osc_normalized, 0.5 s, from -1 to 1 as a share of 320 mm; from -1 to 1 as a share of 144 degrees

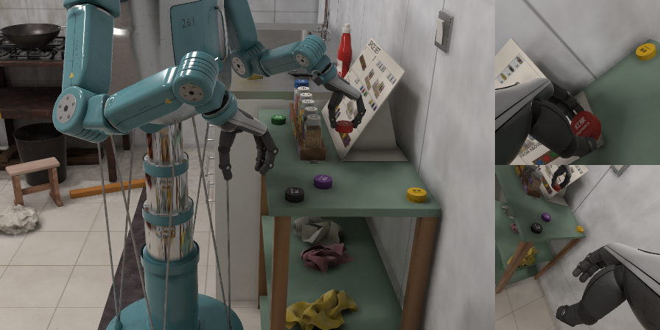R 422 -309 213, 0 0 -100, 50 86 0, 54, tips 15 12 124, 21 81 126, 4 81 125. L 417 258 125, 1 0 -100, -79 -61 -1, 40, tips 15 -17 124, 22 -72 125, 4 -72 125. Base. Camera 912 -1187 680, -44 80 -41, 87 49 1

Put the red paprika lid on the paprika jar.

[0.000, 0.000, 0.000, 0.000, 0.000, 0.000, -0.12, 0.000, 0.000, 0.000, 0.000, 0.000, 0.000, 0.000, 0.000, 0.000, -0.297, 0.336, 0.080, -0.002, -0.001, 0.066, 0.49, 0.000, 0.000, 0.000, 0.000, 0.000, 0.000, 0.000, 0.000, 0.000, 0.000, 0.000, 0.000]
